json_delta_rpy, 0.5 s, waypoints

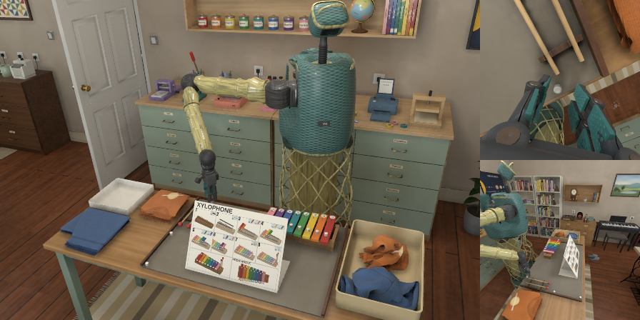R 233 -590 60, -1 -1 -100, -90 -44 1, 41. Base. Camera 2045 -274 1266, -87 -7 -48, -6 100 -5

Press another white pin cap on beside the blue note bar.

{"arm": {"position": {"x": -0.2, "y": 4.0, "z": -16.0}, "grip": 0.30}, "base": {"forward": 0.1, "left": -0.4, "turn_left": 0.0}}
